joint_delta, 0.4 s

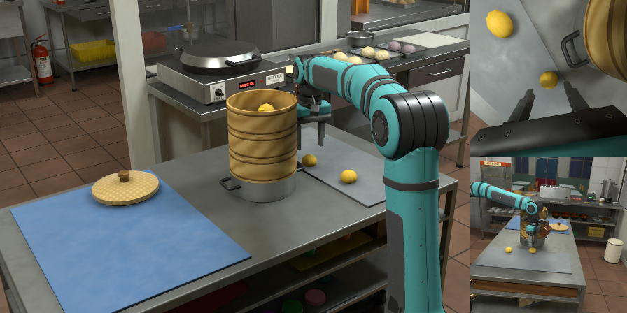R joints 24 7 92 0 81 -2, 675 -271 79, 0 0 -100, 37 93 0, 59. Base. Camera -434 774 736, 75 -52 -42, -59 -81 -4

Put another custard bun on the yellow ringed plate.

R500504529500468501496
